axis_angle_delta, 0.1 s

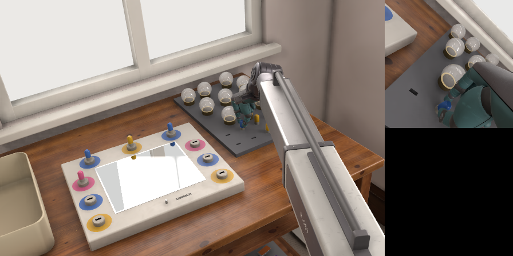R 660 -594 822, 0 0 -100, 92 -40 0, 0, tips 15 37 122, 16 62 122, 7 35 83, -8 31 75, -17 31 67. Base. Camera -5 374 1566, 57 -62 -54, -78 -62 -10

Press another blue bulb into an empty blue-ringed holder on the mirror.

position: 0.0 0.0 0.0; thumb: 0.1 1.1 -0.4; index: 0.1 -0.9 -0.2; middle: 0.0 -0.2 -0.4; ring: 0.0 -0.1 -0.4; little: 0.2 0.0 -0.4
